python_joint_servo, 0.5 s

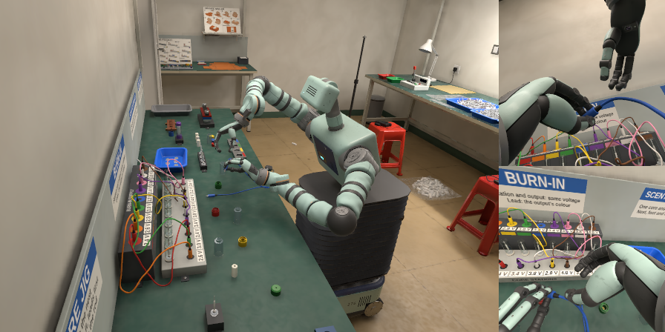R joints 144 43 -93 89 107 -80 149, 634 61 228, 19 53 -82, 85 -50 -13, 30, tips 12 18 104, 20 61 105, 5 61 105. L joints 73 68 -55 127 -16 -69 146, 633 114 181, 82 -52 -25, -42 -24 -87, 7, tips 12 -29 104, 21 -48 106, 6 -49 105. Torso joints 72. Base. Camera 889 1199 747, -27 -85 -45, -96 27 5
right.servo_j([2.515, 0.742, -1.631, 1.558, 1.865, -1.403, 2.607])
right.gripper.move(0.030)
right.move_thumb(0.012, 0.018, 0.104)
right.move_index(0.020, 0.061, 0.105)
right.move_middle(0.005, 0.061, 0.105)
left.servo_j([1.272, 1.183, -0.963, 2.219, -0.278, -1.212, 2.553])
left.gripper.move(0.007)
left.move_thumb(0.012, -0.029, 0.104)
left.move_index(0.021, -0.048, 0.106)
left.move_middle(0.006, -0.049, 0.105)
torso.move(0.072)
base.move(0.000, 0.000, 0.000)

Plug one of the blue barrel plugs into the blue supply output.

right.servo_j([2.517, 0.729, -1.631, 1.548, 1.864, -1.402, 2.611])
right.move_thumb(0.012, 0.017, 0.104)
left.servo_j([1.266, 1.084, -0.957, 2.157, -0.367, -1.257, 2.591])
left.gripper.move(0.000)
left.move_thumb(0.015, -0.046, 0.098)
left.move_index(0.019, -0.039, 0.103)
left.move_middle(0.005, -0.042, 0.101)
